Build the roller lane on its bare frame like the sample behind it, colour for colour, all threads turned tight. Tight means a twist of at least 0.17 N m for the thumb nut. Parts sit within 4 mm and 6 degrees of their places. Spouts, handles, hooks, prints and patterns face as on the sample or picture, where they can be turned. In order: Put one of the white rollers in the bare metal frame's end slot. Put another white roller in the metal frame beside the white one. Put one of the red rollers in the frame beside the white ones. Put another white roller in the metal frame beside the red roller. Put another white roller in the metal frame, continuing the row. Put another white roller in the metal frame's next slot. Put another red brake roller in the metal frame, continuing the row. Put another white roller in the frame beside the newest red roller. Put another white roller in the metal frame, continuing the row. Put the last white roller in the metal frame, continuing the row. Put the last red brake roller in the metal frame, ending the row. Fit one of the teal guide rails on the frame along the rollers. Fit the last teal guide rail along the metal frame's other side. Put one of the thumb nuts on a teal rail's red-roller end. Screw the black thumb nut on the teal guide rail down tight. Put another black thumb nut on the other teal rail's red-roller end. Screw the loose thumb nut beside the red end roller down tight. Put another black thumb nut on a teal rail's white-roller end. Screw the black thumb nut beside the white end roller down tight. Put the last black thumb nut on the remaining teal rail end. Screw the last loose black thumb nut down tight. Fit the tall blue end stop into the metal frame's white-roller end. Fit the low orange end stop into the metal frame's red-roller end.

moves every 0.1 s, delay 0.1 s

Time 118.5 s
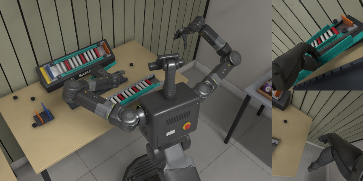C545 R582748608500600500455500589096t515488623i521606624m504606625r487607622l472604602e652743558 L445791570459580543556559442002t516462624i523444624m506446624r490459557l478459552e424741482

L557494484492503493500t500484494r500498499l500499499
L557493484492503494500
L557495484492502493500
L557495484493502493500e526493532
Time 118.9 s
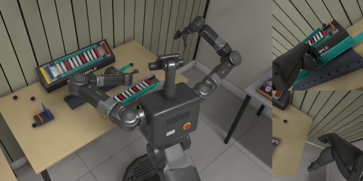C545 R582748608500600500455500589096t515488623i521606624m504606625r487607622l472604602e652743558 L471789563470589535558546433002t515462624i523444624m506445624r490457556l478458551e432737495

L556496485493503493500e531486531
L553499485493503494500e536473528
L546505487493502495500e539468523
L529510491496501497500e532475516
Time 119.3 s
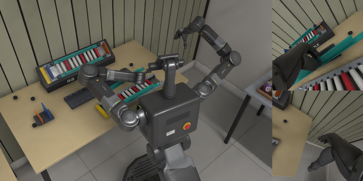C545 R582748608500600500455500589096t515488623i521606624m504606625r487607622l472604602e652744558 L490789558477593529559536428002t515462624i523444624m506445624r490457556l478458551e442732504

L515514494498501498500e517490510
L504511497
hold
Lm500505499r499500500
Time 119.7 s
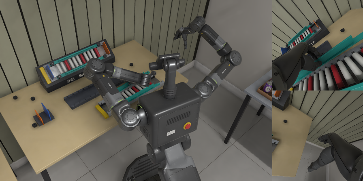C545 R582748608500600500455500589096t515488623i521606624m504606625r487607622l472604602e652743558 L497793556480594526559533427002t515462624i523444624m506445624r490457556l478458551e450726508

hold
hold
hold
L498499499498501499500
